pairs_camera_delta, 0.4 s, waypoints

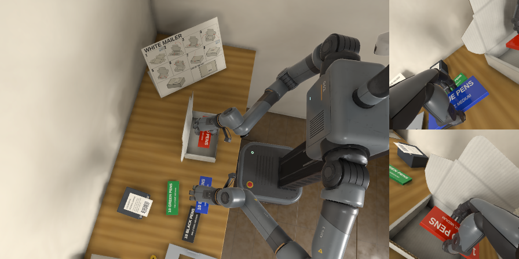R 52 15 1255, 1 33 94, -99 -14 6, 51, tips 18 12 124, 26 79 125, 6 79 125, -15 79 121. L 40 282 1147, 2 32 95, 99 15 -7, 51, tips 17 -11 124, 26 -79 125, 6 -79 125, -15 -79 121. Base. Camera 1309, -1 -33 -94

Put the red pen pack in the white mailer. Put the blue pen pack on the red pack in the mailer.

R: position x=-1 y=+16 z=+46 rotation rx=+0.1 ry=-0.3 rz=-0.6 grip=-14 thumb thumb_x=+1 thumb_y=+13 thumb_z=-1 index index_x=-1 index_y=-7 index_z=-1 middle middle_x=+0 middle_y=-4 middle_z=-1 ring ring_x=+0 ring_y=-1 ring_z=+1 | L: position x=+0 y=-1 z=+0 grip=-14 thumb thumb_x=+1 thumb_y=-11 thumb_z=-1 index index_x=+0 index_y=+7 index_z=-1 middle middle_x=+0 middle_y=+3 middle_z=+0 ring ring_x=+0 ring_y=+2 ring_z=-1 | base forward=+0 left=+0 turn_left=+0.1
